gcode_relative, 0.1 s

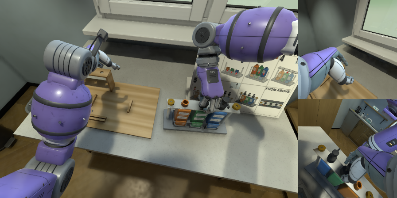R 437 -184 161, -1 0 -100, -98 -21 1, 37, tips 15 21 124, 24 73 125, 7 73 125, -10 40 66. L 538 157 244, 44 -44 -78, -71 -71 0, 27, tips 15 -18 124, 15 -76 126, 7 -44 74, -10 -40 66. Base. Head 3 54. Camera 148 4 572, 58 3 -81, 5 -100 0

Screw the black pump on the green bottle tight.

T1 G91 G1 X0.0 Y0.0 Z0.0 A0.0 B0.0 C0.0 S30.9
T1 M100 (thumb) -0.5 5.0 0.0
T1 M100 (index) -1.0 -4.9 0.1
T1 M100 (middle) 0.0 -5.1 0.0
T2 G91 G1 X0.0 Y0.0 Z0.0 A0.0 B0.0 C0.0 S26.5
